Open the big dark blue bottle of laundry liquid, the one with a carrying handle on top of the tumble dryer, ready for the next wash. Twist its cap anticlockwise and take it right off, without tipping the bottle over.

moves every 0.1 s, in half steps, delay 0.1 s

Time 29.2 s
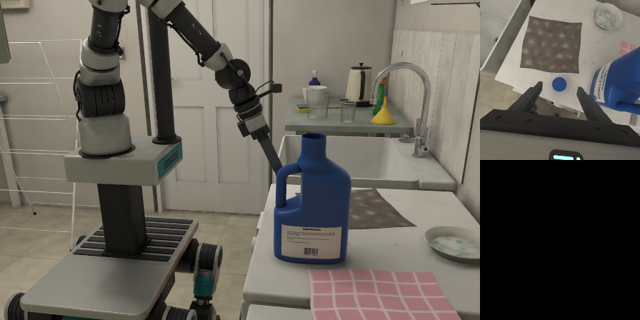C518 R526593503542591502506500400089e433468491

hold
hold
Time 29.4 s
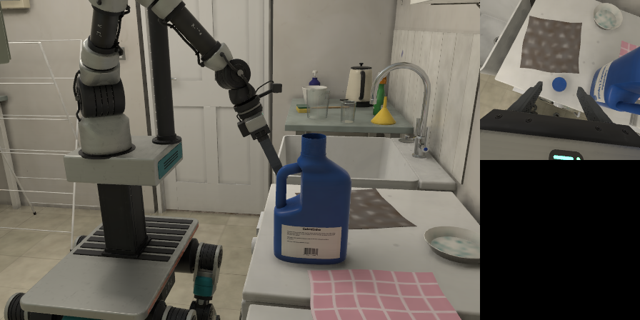C518 R526593503542591502506500400089e433468491

hold
hold
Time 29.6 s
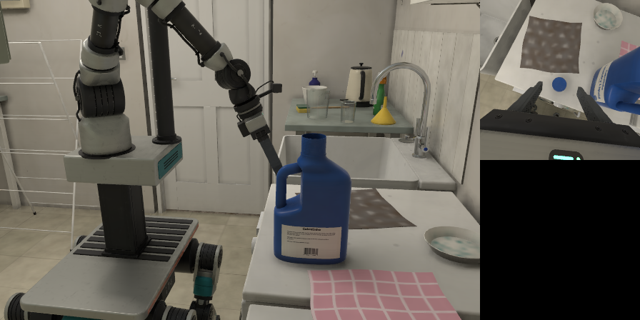C518 R526593503542591502506500400089e433468491

hold
hold
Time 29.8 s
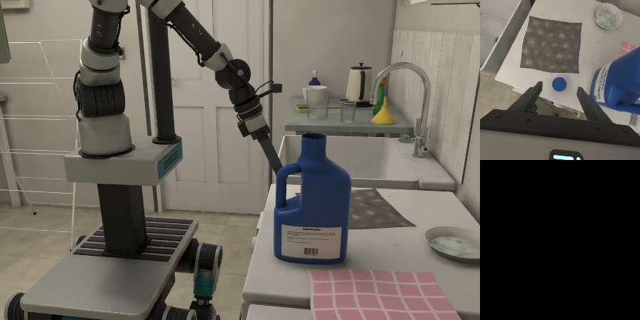C518 R526593503542591502506500400089e433468491

done
